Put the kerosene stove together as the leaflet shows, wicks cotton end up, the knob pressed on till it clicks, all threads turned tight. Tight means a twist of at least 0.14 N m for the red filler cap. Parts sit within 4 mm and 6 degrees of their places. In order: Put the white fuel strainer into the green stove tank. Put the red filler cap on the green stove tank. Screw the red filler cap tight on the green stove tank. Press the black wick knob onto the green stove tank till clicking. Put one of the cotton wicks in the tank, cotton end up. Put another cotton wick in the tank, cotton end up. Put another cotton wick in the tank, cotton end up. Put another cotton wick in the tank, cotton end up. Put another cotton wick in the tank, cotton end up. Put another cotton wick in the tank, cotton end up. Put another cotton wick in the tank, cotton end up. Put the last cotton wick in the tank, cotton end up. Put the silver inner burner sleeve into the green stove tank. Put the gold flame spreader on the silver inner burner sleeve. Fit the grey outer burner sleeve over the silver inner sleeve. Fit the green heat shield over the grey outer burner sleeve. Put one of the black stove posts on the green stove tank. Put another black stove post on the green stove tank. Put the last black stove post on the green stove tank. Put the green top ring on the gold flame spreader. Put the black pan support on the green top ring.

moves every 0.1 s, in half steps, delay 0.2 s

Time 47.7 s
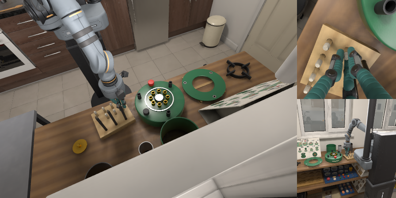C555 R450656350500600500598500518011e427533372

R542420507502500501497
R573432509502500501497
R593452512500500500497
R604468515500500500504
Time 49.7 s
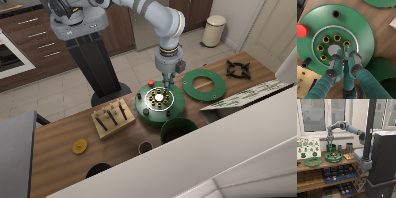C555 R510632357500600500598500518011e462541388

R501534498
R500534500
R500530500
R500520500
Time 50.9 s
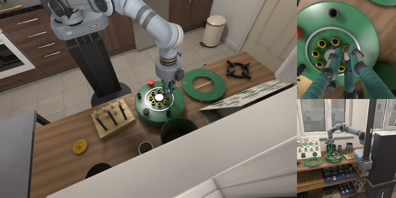C555 R510642357500600500598500518021e463547387

R494438501
R472438501e472448497
R444456501
R420486500502500501500
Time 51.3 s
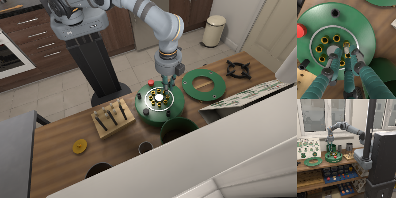C555 R510635357501600500598499518021e462542388

R406510503
R400522503
R400522503
R399522502
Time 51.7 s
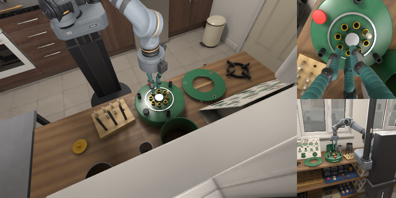C555 R491631358501600500598499519021e450530386

R399522502
R399522502
R400522503
R400522503
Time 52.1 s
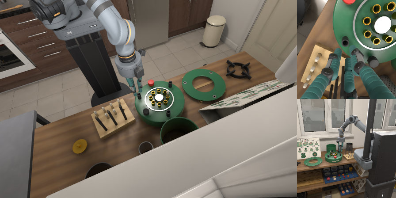C555 R470636358501600500598499519021e436522384

R403524503
R426530502
R454536501
R480526500
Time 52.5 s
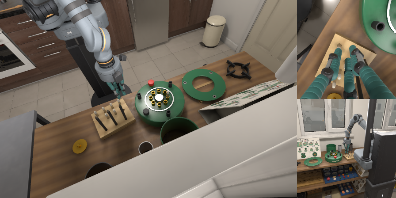C555 R449641359501600500598499518021e424519381

hold
R499500502
hold
R500502500
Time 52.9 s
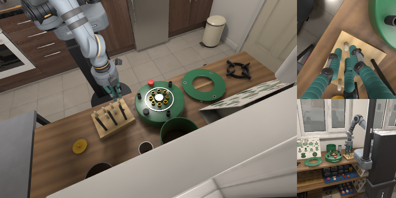C555 R445646359500600500598500519021e422521379

R500512500
R500524500499500502500
R502544501
R502554501e517544488
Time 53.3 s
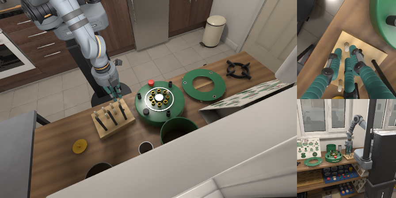C555 R444647359500600500598500518021e422522379

R500538500e505532494
R498512499
hold
hold
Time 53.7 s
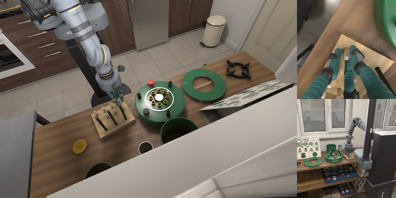C555 R445656359499600500598501518021e425529377

R500500500500500500487
R500500500
hold
hold
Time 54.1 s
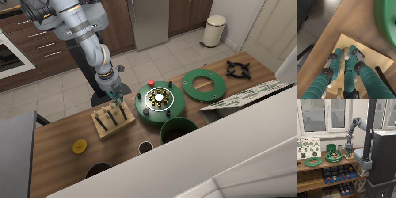C555 R444656359500600500598500518021e425529377

hold
hold
R500496500500500500497
R502468501500500500497
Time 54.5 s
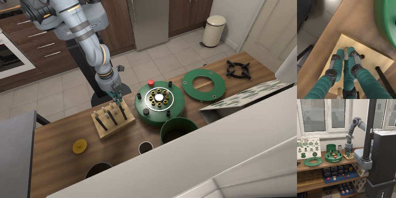C555 R444656359500600500598500518011e425529377

R506436502500500500497
R527422507500500500497
R552426514502500501504
R575440520
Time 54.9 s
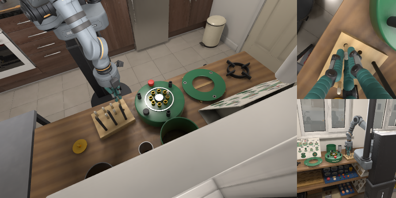C555 R446647359500600500598500518011e423524379

R589454524
R594460525
R594462525
R594464525
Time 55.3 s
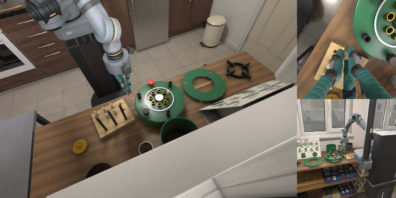C555 R459635363499600500598501518011e428517386

R594468525
R597474520
R598482513
R596500499
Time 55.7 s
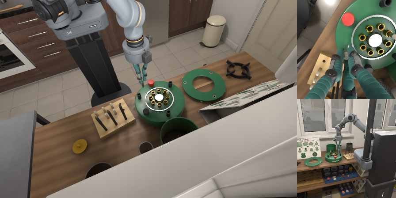C555 R480627368499600501598501518011e440518391

R591520485
R573534475
R550538473498500496500
R524524481
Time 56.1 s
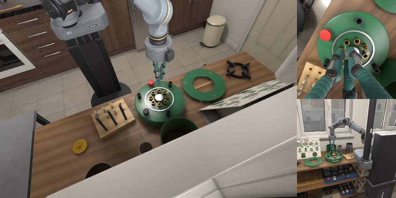C555 R500627369498600501598502518011e455527393

hold
hold
R498500499
hold
